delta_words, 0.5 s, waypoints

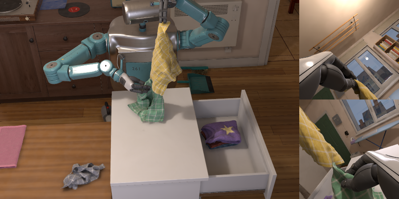R -32 1223 1533, 95 31 5, 5 0 -100, 0, tips 15 38 125, 21 51 126, 5 49 127. L 39 849 1504, -11 50 -86, 7 87 50, 0, tips 14 -40 125, 22 -50 126, 6 -49 125. Base. Camera 1600, -1 65 76, 100 2 0

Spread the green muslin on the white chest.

R left 1 down 7 away 1 tipaway 0t504539479i498474486m500485491 L right 1 near 1t505463480i497525487m499511494 B499500500
